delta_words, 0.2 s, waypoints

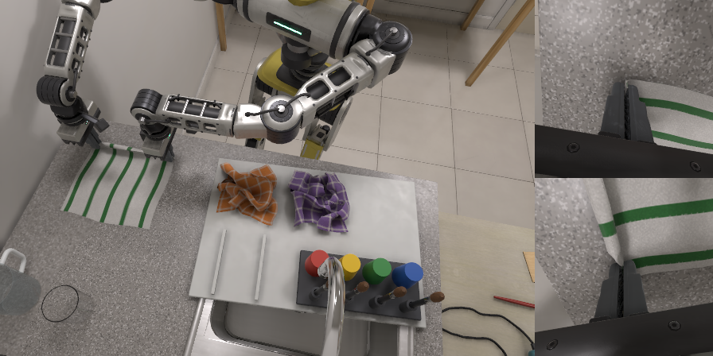R -447 814 522, 0 100 1, -20 1 -98, 2. L -241 813 484, -1 100 0, -20 0 -98, 2. Base. Camera 1011, 3 89 46, 100 -3 0

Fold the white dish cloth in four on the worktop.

R right 5 up 15 away 1 close 2 L right 4 up 15 near 1 tipaway 0 close 2 B500500500
